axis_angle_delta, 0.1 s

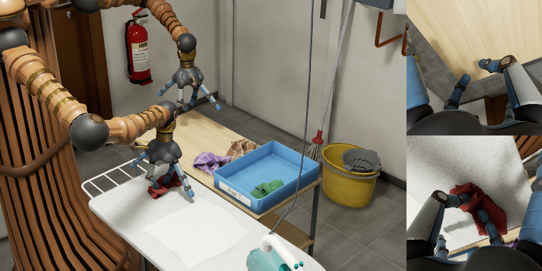R 499 -65 910, -7 -13 -99, 27 95 -14, 33, tips 0 -28 179, 142 0 161, 0 25 178, -138 0 165. L 417 412 979, 0 0 -100, -15 -99 0, 34, tips 0 27 179, 146 0 157, 0 -27 179, -146 0 158. Base. Camera 1269 -1575 2124, -32 80 -52, 93 36 -2

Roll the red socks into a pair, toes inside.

right position: 0.0 -0.1 0.0; rotation: 0.92 -0.40 0.02 2.0; gripper: 3.9; thumb: 0.0 -0.1 0.0; index: 0.4 0.0 -0.4; middle: 0.0 0.5 0.0; ring: -0.5 0.0 -0.4
left position: 0.0 0.0 0.0; rotation: 0.97 -0.24 0.02 0.1; gripper: 3.4; index: 0.0 0.0 0.0; middle: 0.0 0.0 0.0; ring: 0.0 0.0 0.0
base: 0.0 0.0 0.0
